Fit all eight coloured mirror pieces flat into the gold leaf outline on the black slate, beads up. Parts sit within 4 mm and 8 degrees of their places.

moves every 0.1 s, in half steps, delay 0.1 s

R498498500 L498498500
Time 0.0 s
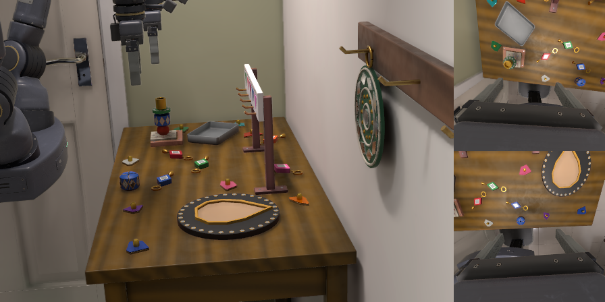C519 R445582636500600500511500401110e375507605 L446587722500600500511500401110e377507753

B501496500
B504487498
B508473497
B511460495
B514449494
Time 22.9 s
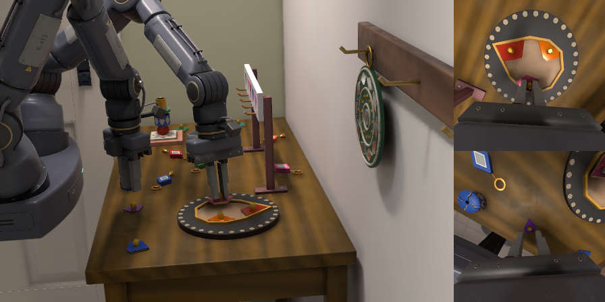C519 R440638613500600500569500428025e427516569 L488642606506599488411500454011e444541665

R498538500 L500508500500502500500
R498544500 L500508502
R498538501 L497508503
R498524500 L497504503
R498510500 L497502503
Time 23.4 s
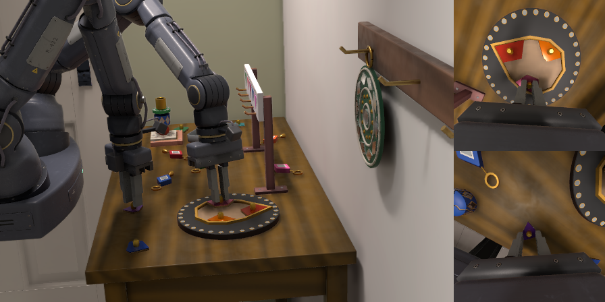C519 R440647613500600500569500428025e434520575 L488644606506599488411500455011e445542664

R498502501500500500483 L498502501500500498514
R498500501
hold
hold
hold
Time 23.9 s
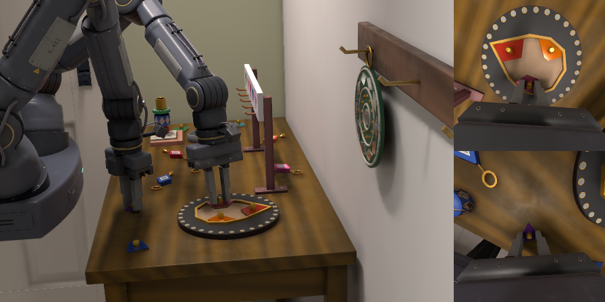C519 R440649613500600500569500428020e435520577 L488645606506599488411500455025e445542664

hold
R498496500 L498496501
R500490500 L500484502
R500480502 L499470504
R500468502498498500500 L495462511
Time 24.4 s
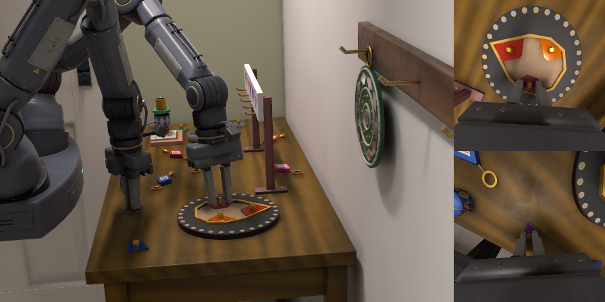C519 R440648612500600500569500428011e434520576 L488644606506599488411500455025e444541664

R502458499498496500500 L489460526500498500500
R514454495500488500500 L483464558500492500500
R529456491500478500500 L476472587500486502500e477458566
R547464487500470500500 L471482604501478502500e473458572
R560474482500466500500 L469490606501472502500
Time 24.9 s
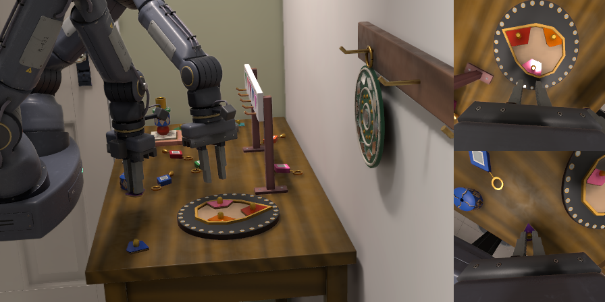C519 R443638611500600500575500434011e428516567 L485635617507599488413500450025e440533674

R572482477500460500500 L468494609504468501500
R579490475500458500500 L468496607503468503500
R581496473500456500500 L471498606501468502500
R583500474499454498500 L469500612501466502500
R577504474499458498500 L470498610503466503500
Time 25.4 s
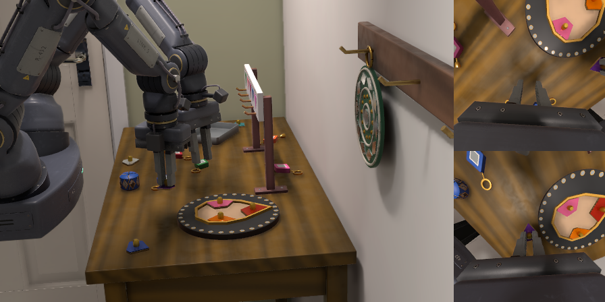C519 R462634606499600500593501465011e431521558 L477633645508599492430500428025e430522689

R570508477500462498500 L470498608503466503500
R556514481500472500500e531538483 L477498608501468502500
R541520486500480500500 L482500609501468502500
R524526494 L490500613503466503500
R511528497500496498500 L496498613503466503500
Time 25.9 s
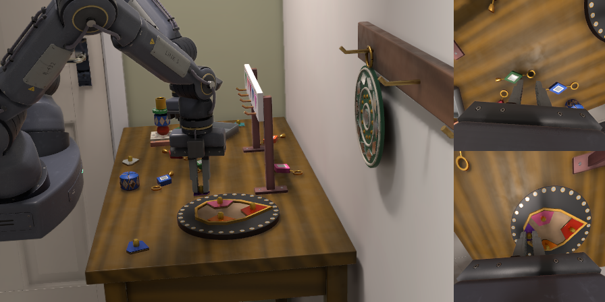C519 R479637601499600500600501494011e439530554 L471634673508600496455500411025e419517701

R500524500 L504498615501466502500
R498516500 L509498612501466502500
R498508501 L517498610501468502500
R498502500 L524500609501468504500
L530500607501468504500
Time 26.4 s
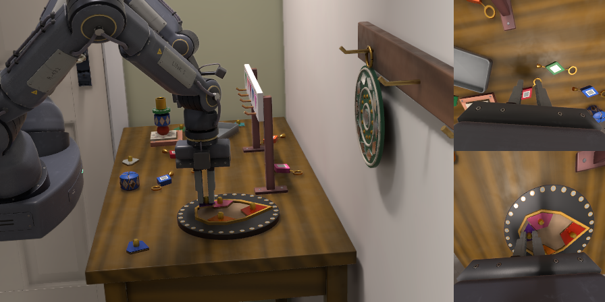C519 R481642600500600500600500495011e442533554 L472633703506600499484500401025e415518710

L535500604501466502500
L540498601501466502500
L544498600500466502500
L545498598500468502500
L543500600501468502500
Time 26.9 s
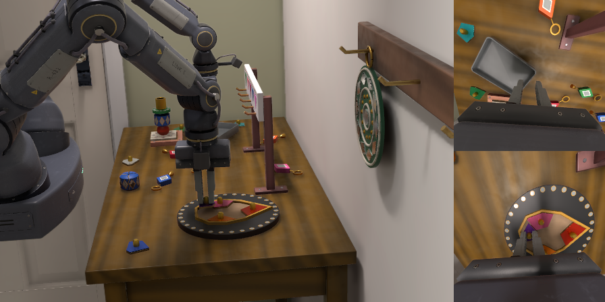C519 R481642600500600500600500495011e442533554 L483634733502600500517499401025e422528719

L544500602501466502500
L543502598500468502500
L543502598500472500500
L543504591500478500500
L535508579500486500500
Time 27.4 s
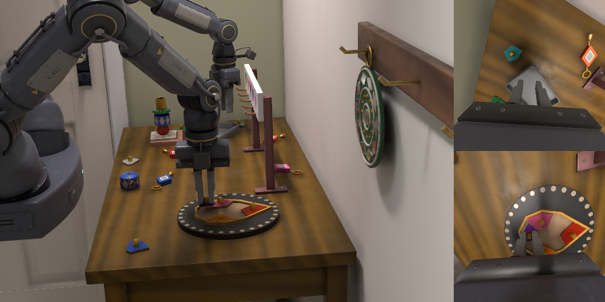C519 R481642600500600500600500495011e442533554 L493634757500600500542500409025e430541725

L528512561500492500500
L517512539
L510512519
L502506507502500499500
hold
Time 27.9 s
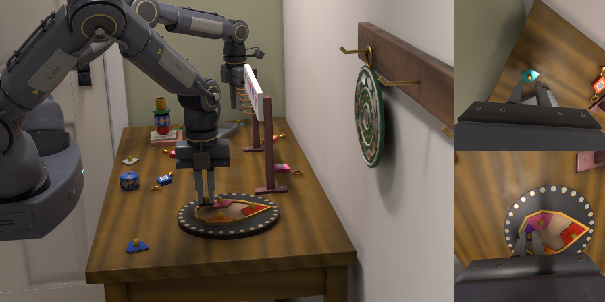C519 R481642600500600500600500495011e442533554 L500638771499600499548500412025e436557730

hold
L499498498
hold
hold
R499500498 L499498496
R499500496
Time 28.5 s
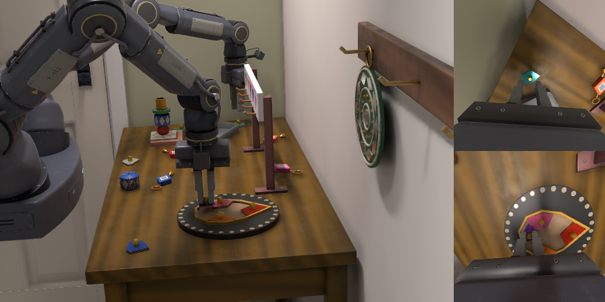C519 R481642600500600500600500495011e442533554 L500638771500600500548500412025e436557730

hold
L497496497
hold
hold
R496500499 L496510499
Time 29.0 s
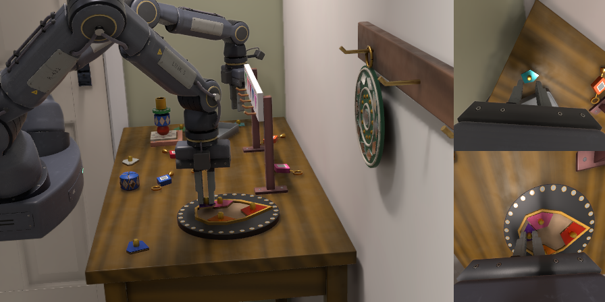C519 R481642600500600500600500495011e442533554 L500638771500600500548500412025e436557730

R494504499 L497524497
R496508499 L497538497
R498510500 L499544498
R497508503 L498536500
R496504507 L498522500
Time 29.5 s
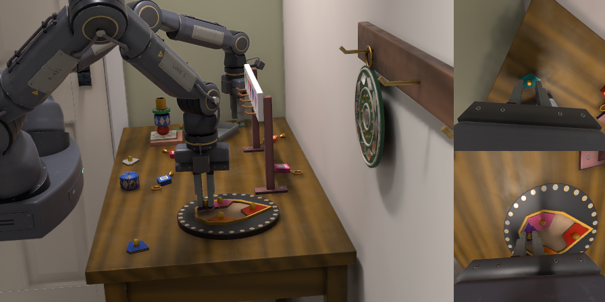C519 R480644600500600500600500495011e442534554 L500647770499600500548500412025e437560731

R495502505 L499508498
R498502501
R498502500
hold
hold
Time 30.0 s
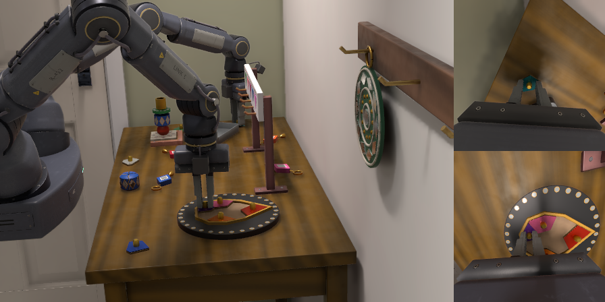C519 R480645601500600500600500495011e443534555 L500649770500600500548500412025e438562731

R499498498500498500514 L498498500500500500483
hold
hold
hold
R498500500
hold
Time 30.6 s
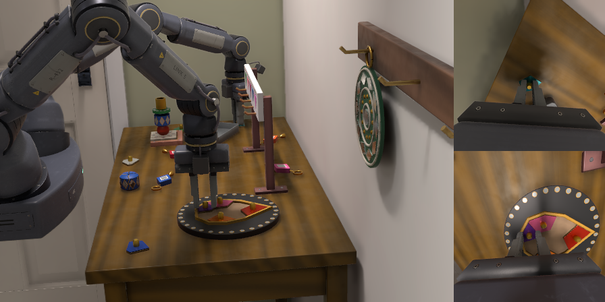C519 R480645601500600500600500496025e443534555 L500649771500600500548500412011e438562731

R498492500 L499488498
R498480500 L499474498500500500497
R495468497 L496454493
R490460491 L493432486
R479460476500494500500 L487420464500504500500
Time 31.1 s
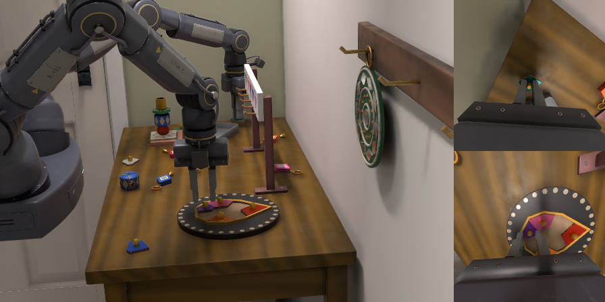C519 R480641601500600500600500496025e441532554 L500642770500600500548500412011e437559730

R461464457500486500500 L479422437500506500500
R444474438500480500500 L473438413500510500500
R432484427500476500500 L471456397500512500500
R427492421500472500500 L467472388500514500500
R429498422500472500500 L466486390500514500500
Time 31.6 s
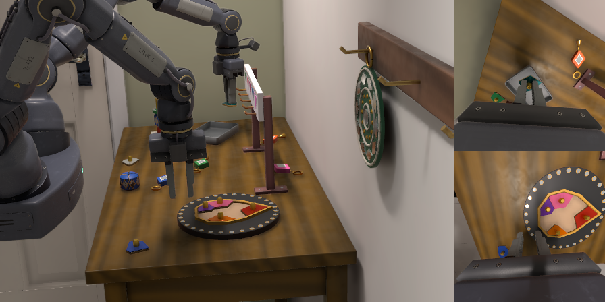C519 R466634585500600500599500515025e424522544 L493626747500600500540500408011e427534720

R429502422500474500500 L467494388500514500500
R431504424500474500500 L465498386500514500500
R440508437500478500500 L467498388498514500500e478464474
R451512448500484502500 L467498388498514501500e480470474
R468514465498490501500 L469498389500514502500
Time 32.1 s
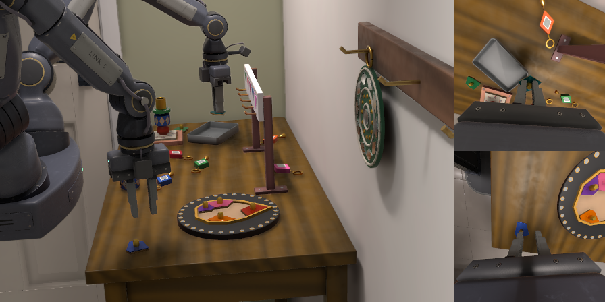C519 R451635568500600501594499534025e409517539 L486626721500600500529500404011e422524713

R482514481 L469498387500514500500
R491510494 L472498385500514500500
R496506499 L476498386498514500500
L479500389500514500500
L482500384500514500500
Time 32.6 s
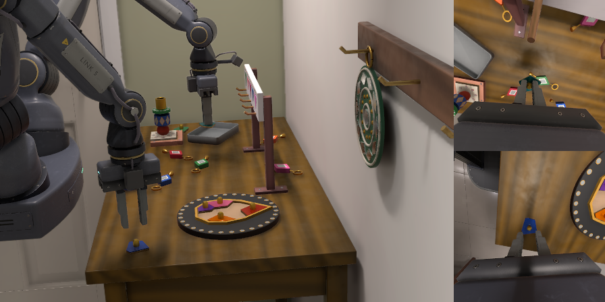C519 R448638565500600500593500536025e408517538 L480625691500600500517500401011e419518704

R498498500 L485498383500514502500
L488498385498514501500
L492500385498514500500
L497498384498514500500
L499498382500514500500
